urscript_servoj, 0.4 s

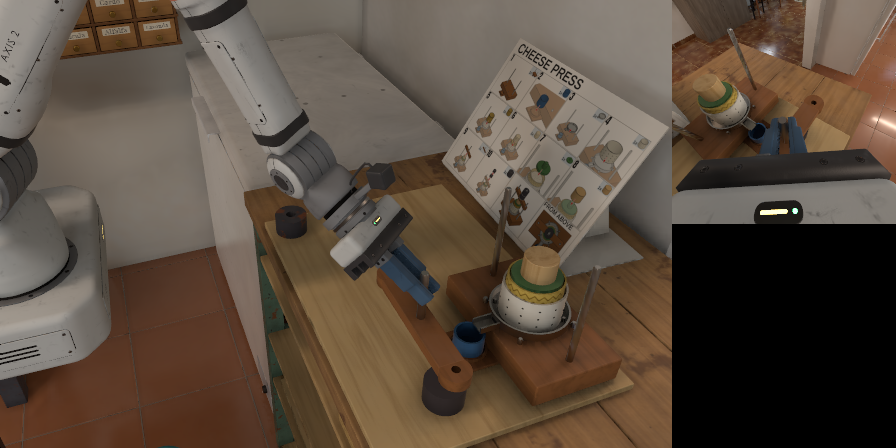R joints 19 29 127 -135 34 -20, 569 -273 168, 53 -61 -60, -76 -65 -1, 11. Torso joints 584. Camera 274 -793 694, 26 77 -58, 95 -33 -1
servoj([0.3388, 0.5132, 2.2096, -2.3564, 0.5948, -0.3573])
rq_move(229)
set_torso([0.584])

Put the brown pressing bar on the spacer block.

servoj([0.2796, 0.4740, 1.9767, -1.8906, 0.4769, -0.8391])
rq_move(255)
